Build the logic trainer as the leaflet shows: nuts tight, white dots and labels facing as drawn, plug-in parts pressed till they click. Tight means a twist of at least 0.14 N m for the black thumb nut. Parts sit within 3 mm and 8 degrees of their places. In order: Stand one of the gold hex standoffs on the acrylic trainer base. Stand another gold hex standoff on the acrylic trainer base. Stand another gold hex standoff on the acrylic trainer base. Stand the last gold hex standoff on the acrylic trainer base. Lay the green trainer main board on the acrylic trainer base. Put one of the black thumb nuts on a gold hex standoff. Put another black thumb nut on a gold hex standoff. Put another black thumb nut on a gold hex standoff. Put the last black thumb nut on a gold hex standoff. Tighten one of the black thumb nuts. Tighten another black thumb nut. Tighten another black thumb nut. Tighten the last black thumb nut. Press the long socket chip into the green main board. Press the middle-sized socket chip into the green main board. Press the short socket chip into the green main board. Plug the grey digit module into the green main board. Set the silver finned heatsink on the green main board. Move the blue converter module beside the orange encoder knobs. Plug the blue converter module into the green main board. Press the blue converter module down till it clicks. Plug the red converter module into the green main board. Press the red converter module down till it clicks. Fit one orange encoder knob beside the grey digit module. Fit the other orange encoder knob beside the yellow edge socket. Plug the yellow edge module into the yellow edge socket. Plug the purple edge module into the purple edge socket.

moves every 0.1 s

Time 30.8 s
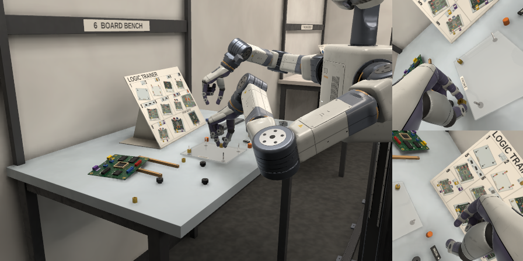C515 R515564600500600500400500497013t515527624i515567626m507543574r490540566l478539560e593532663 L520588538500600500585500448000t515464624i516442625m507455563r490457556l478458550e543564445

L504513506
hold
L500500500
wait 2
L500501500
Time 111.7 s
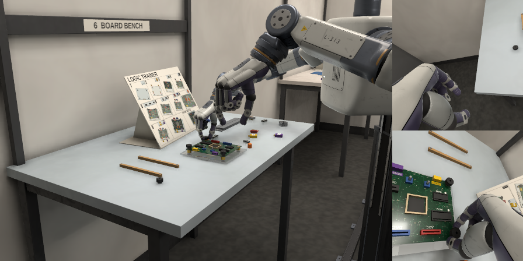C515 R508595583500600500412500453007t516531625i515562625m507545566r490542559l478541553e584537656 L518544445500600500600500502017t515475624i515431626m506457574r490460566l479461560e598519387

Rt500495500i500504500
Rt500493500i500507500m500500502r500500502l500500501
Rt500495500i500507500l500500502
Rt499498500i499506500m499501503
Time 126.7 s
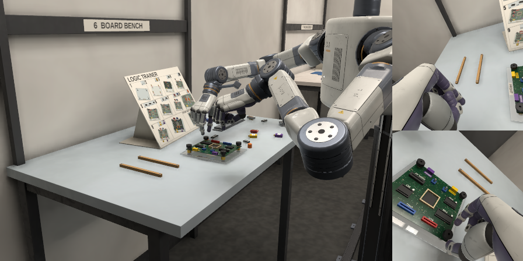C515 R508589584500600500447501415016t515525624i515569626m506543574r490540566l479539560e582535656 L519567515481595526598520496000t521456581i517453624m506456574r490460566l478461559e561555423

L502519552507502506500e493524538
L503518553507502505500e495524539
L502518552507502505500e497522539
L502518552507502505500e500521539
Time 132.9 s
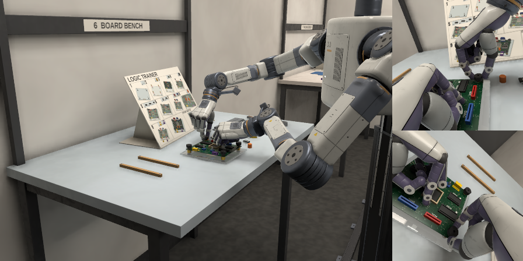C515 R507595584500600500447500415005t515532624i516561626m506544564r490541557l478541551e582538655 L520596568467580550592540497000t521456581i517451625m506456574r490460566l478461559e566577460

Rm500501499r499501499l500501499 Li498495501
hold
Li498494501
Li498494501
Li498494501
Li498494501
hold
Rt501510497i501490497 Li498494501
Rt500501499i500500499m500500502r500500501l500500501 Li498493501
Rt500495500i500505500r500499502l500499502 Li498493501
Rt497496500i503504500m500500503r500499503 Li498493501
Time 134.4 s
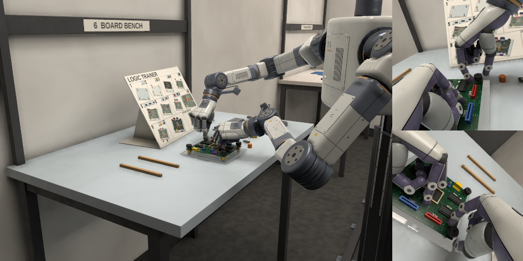C515 R507594584500600500447500415005t501533624i529561626m506545567r490541560l478540554e582537655 L521596568467580550592540497000t521456581i517450625m506456574r490460566l478461559e566577460

Rt502509500i498491499m500500502
Rt508511499i494489497r500500501
Rt509510499i494488497
Rt509505499i495492497
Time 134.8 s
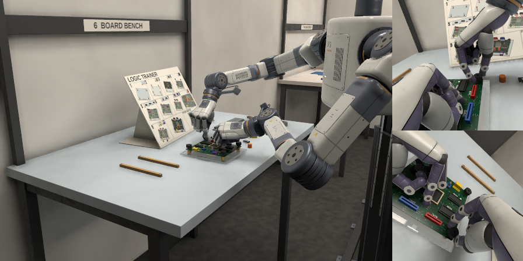C515 R507594584500600500447500415000t504538624i526558626m506545569r490541561l479541555e582538655 L521596568467580550592540497000t521456581i517449625m506456574r490460566l478461559e566577460

Rt509505499 Li498493501
Rt510506498i496492496l500500501 Li498493501
Ri495491496r500500501 Li498493501
R498502501t510508497i494491496 Li498493501
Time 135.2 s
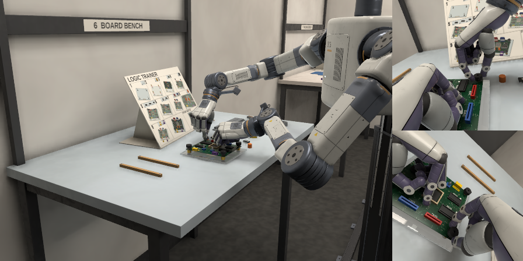C515 R507594584500600500447500415002t508535624i523561626m506545569r490541562l478541556e582537655 L521596568467580550592540497000t521456581i517449625m506456574r490460566l478461559e566577460

Rt510508497m500500501 Li498493501
Rt510509496i496489496
hold
Rt507511497
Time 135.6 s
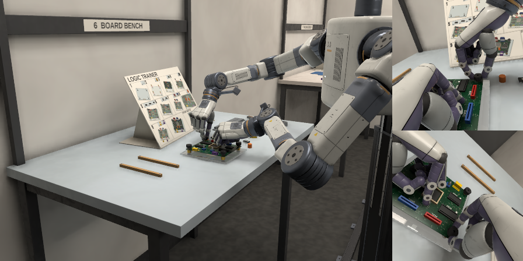C515 R507595584500600500447500415005t514533624i516561626m506545570r490541562l478541556e582538655 L521596568467580550592540497000t521456581i517450625m506456574r490460566l478461559e566577460

Rt503497500i499502500
Rt502495500i499505500
Rt500495500i500504500
Rt494498500i505502500
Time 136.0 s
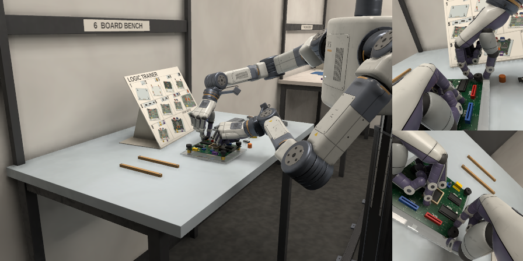C515 R507594584500600500447500415012t515528624i516565626m507545570r490541562l478541556e582538655 L521596568467580550592540497000t521456581i517449625m506456574r490460566l478461559e566577460

Rt489502500i511498500
Rt487506500i513494500
Rt491508500i509493500
Rt498509500i501492499
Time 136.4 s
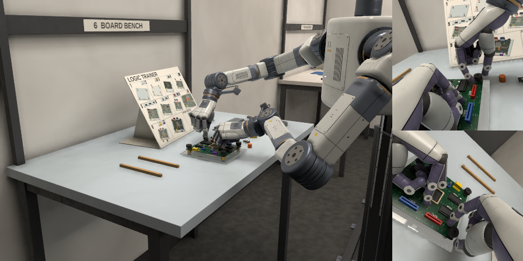C515 R507594584500600500447500415003t502534624i530560626m506545570r490541562l478541556e582537655 L521596568467580550592540497000t521456581i517449625m506456574r490460566l478461559e566577460

Rt506510499i496490498
Rt509511498i494489497
Rt509506499i495492497
Rt509505499i495492497
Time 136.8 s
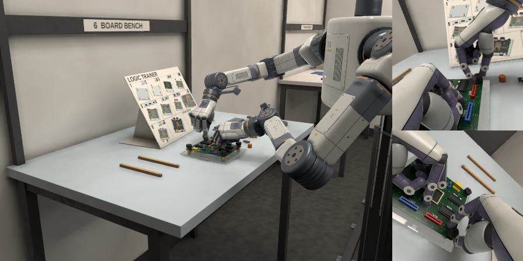C515 R507594584500600500447500415000t505538624i526558626m506545570r490541562l478541556e582538655 L521596568467580550592540497000t521456581i517449625m506456574r490460566l478461559e566577460

Rt509506499i495492497 Li498493501
Rt510506498i495492497
Rt510508497i495491496
Rt511509497i495491496
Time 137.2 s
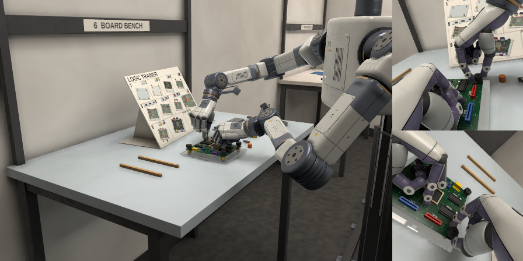C515 R507594584500600500447500415003t509535624i522561626m506545570r490541562l478541556e582538655 L521596568467580550592540497000t521456581i517449625m506456574r490460566l478461559e566577460

Ri495490496
Rt509510496
Rt508511496
Rt503499500i498501500
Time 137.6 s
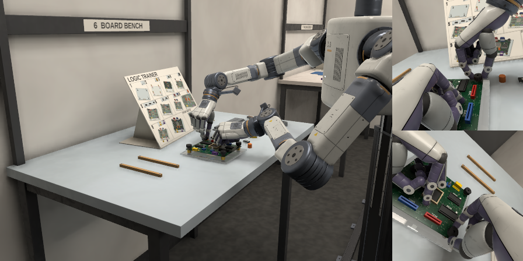C515 R507595584500600500447500415005t515533624i516562626m506545570r490541562l478541556e582538655 L521596568467580550592540497000t521456581i517449625m506456574r490460566l478461559e566577460

Rt503496500i499504500
Rt502495500i499504500
Rt497497500i503503500
Rt490500500i509500500
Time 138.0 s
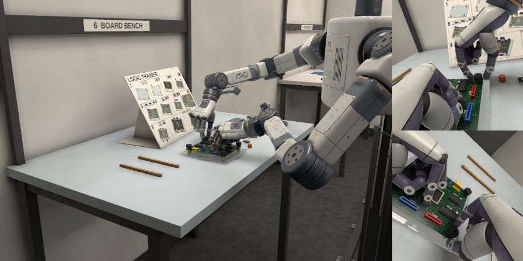C515 R507594584500600500447500415012t514528624i517566626m507545570r490541562l478541556e582537655 L521596568467580550592540497000t521456581i517449625m506456574r490460566l478461559e566577460

Rt486505500i512496500
Rt488507500i511493500
Rt496508499i505492499
Rt504510499i498491498
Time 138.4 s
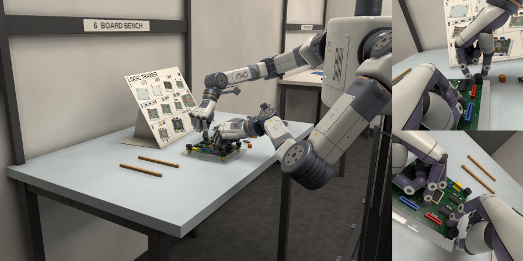C515 R507594584500600500447500415001t502536624i529558626m506545570r490541562l478541556e582537655 L521596568467580550592540497000t521456581i517449625m506456574r490460566l478461559e566577460

Rt509511499i494489497
Rt509507500
Rt509506499i495492497
Ri495492497 Li498493501
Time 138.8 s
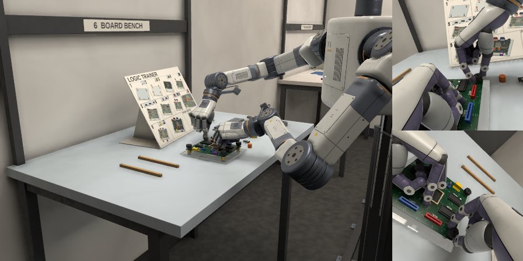C515 R507594584500600500447500415000t505537625i526558626m506545570r490541562l478541556e582537655 L521596568467580550592540497000t521456581i517449625m506456574r490460566l478461559e566577460

Rt510506498i495492497 Li498493501
Rt510507497i495491496 Li498493501
Rt510508497i495491496 Li498493501
Rt510509497i495490496 Li498493501
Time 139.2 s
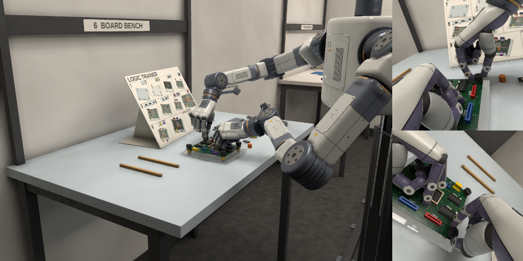C515 R507594584500600500447500415004t510534624i520561626m506545570r490541562l478541556e582538655 L521596568467580550592540497000t521456581i517449625m506456574r490460566l478461559e566577460

Rt510510496i496489496 Li498493501
hold
Rt504500500i498500500 Li498493501
Rt502497500i499503500
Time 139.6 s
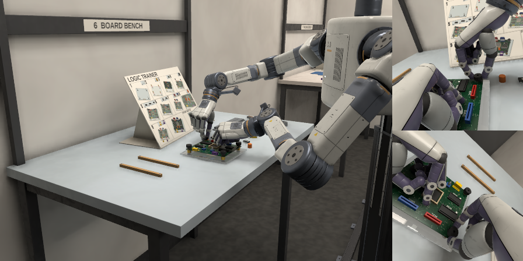C515 R507595584500600500447500415007t515531624i515562626m506545570r490541562l478541556e582538655 L521596568467580550592540497000t521456581i517449625m506456574r490460566l478461559e566577460

Rt501496500i499504500
Rt499497500i501503500 Li498493501
Rt493499500i507501500 Li498493501
Rt488503500i512497500 Li498493501
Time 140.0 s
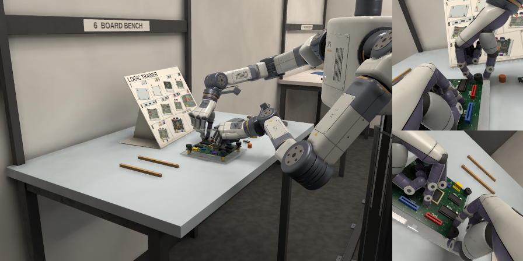C515 R507594584500600500447500415011t511528624i520565626m506545570r490541562l478541556e582537655 L521596568467580550592540497000t521456581i517449625m506456574r490460566l478461559e566577460

Rt487506500i512494500 Li498493501
Rt492507500i507493500 Li498493501
Rt500509499i500492498 Li498493501
Rt507511499i495489497 Li498493501
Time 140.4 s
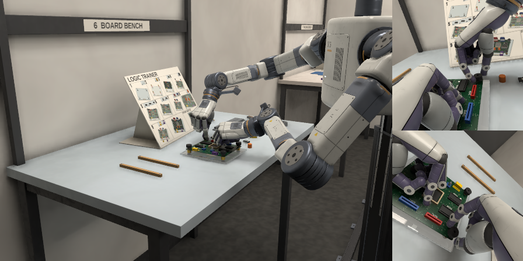C515 R507594584500600500447500415000t503537624i528558625m506545570r490541562l478541556e582537655 L521596568467580550592540497000t521456581i517449625m506456574r490460566l478461559e566577460

Rt509511498i494489496 Li498493501
Rt509506500i495492498 Li498493501
Rt509505499 Li498493501
Rt509506498i495492497 Li498493501
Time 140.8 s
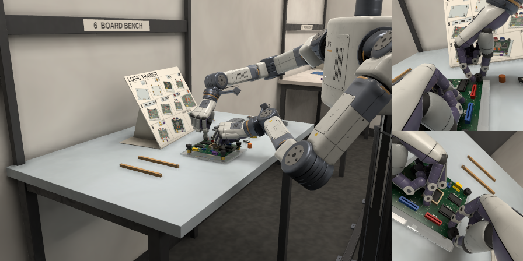C515 R507594584500600500447500415000t506537625i526558626m506545570r490541562l478541556e582537655 L521596568467580550592540497000t521456581i517449625m506456574r490460566l478461559e566577460

Rt510507497i495491496 Li498493501
Rt510507497i494491496 Li498493501
Rt511509497i495490496 Li498493501
Ri495490496 Li498493501
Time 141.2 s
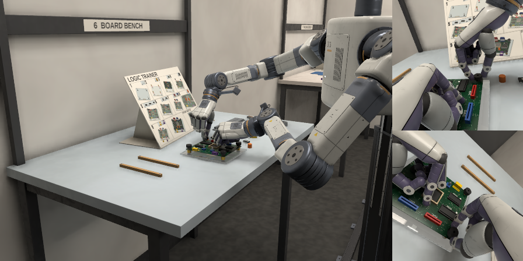C515 R507594584500600500447500415004t511533624i519561626m506545570r490541562l478541556e582538655 L521596568467580550592540497000t521456581i517449625m506456574r490460566l478461559e566577460

Rt509511496 Li498493501
Li498493501
Rt503498500i499501500 Li498493501
Rt502495500i499504500 Li498493501
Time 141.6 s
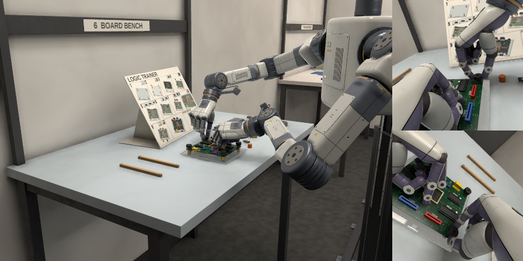C515 R507595584500600500447500415007t515531624i515563626m507545570r490541562l478541556e582538655 L521596568467580550592540497000t521456581i517449625m506456574r490460566l478461559e566577460

Rt501495500i500504500 Li498493501
R498502501t496498500i505502500 Li498493501
Rt489501500i510499500 Li498493501
Rt486506500i512495500 Li498493501
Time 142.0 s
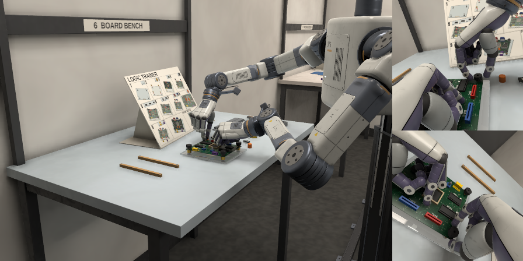C515 R507595584500600500447500415011t508529624i523565626m506545570r490541562l478541556e582538655 L521596568467580550592540497000t521456581i517449625m506456574r490460566l478461559e566577460

Rt489507500i509493500 Li498493501
Rt497508500i503493499 Li498493501
Rt505510499i497490498 Li498493501
Rt509511499i494489497 Li498493501
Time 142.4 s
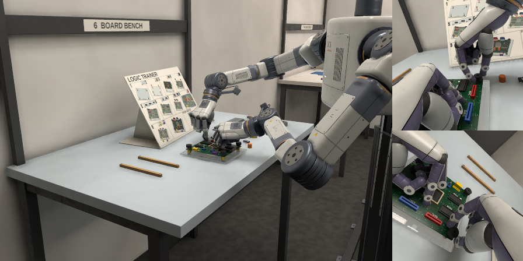C515 R507595584500600500447500415000t504538624i528557626m506545570r490541562l478541556e582538655 L521596568467580550592540497000t521456581i517449625m506456574r490460566l478461559e566577460

Rt510506499i495491497 Li498493501
Li498493501
Ri495492497 Li498493501
Rt509507498 Li498493501
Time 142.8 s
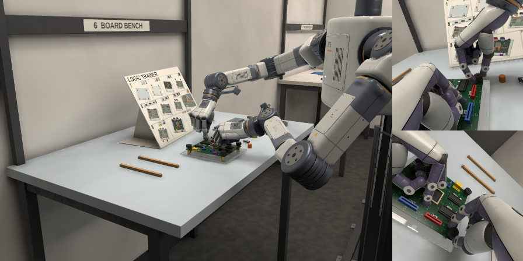C515 R507595584500600500447500415001t506536625i525559626m506545570r490541562l478541556e582538655 L521596568467580550592540497000t521456581i517449625m506456574r490460566l478461559e566577460

Rt510507497i494491496 Li498493501
Rt511508497i495491496 Li498493501
Rt510509497i495490496 Li498493501
Rt509510496 Li498493501
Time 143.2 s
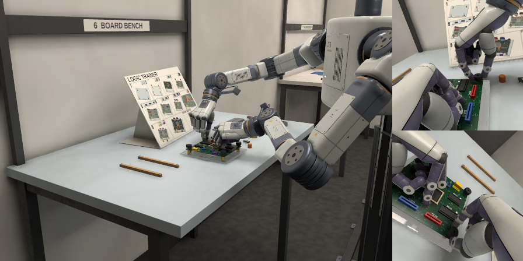C515 R507595584500600500447500415005t512533625i518561626m506545570r490541562l478541556e582538655 L521596568467580550592540497000t521456581i517449625m506456574r490460566l478461559e566577460

Li498493501
Rt503499500i498500500 Li498493501
Rt502496500i498503500 Li498493501
Rt502495500i499504500 Li498493501
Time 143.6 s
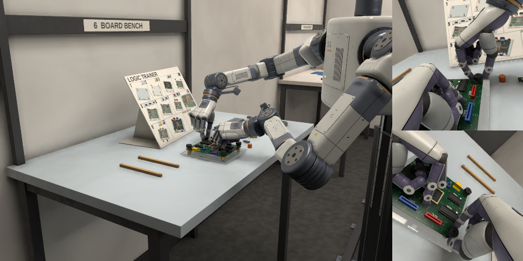C515 R507595584500600500447500415009t515530624i515564626m507545570r490541562l478541556e582538655 L521596568467580550592540497000t521456581i517449625m506456574r490460566l478461559e566577460

Rt498497500i502503500 Li498493501
Rt492500500i508501500
Rt487504500i512497500
Rt488507500i512494500
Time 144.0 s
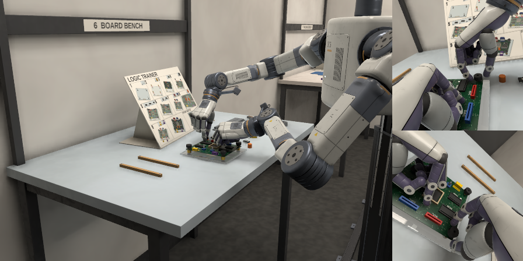C515 R507595584500600500447500415009t505530624i525564626m506545570r490541562l478541556e582538655 L521596568467580550592540497000t521456581i517449625m506456574r490460566l478461559e566577460

Rt494508500i506493499
Rt502509499i499491498
Rt508511499i495489497
Rt509510498i494489497
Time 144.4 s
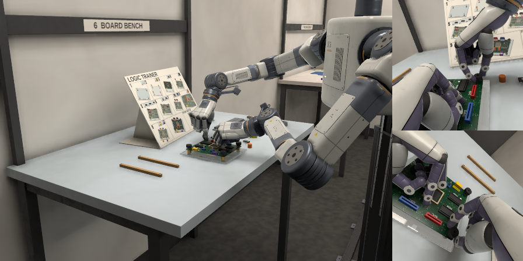C515 R507595584500600500447500415000t504538624i528557626m506545570r490541562l478541556e582538655 L521596568467580550592540497000t521456581i517449625m506456574r490460566l478461559e566577460

Rt509506499i495492497
Ri495492497
Rt509506499i495492497
Rt510507498i495491497
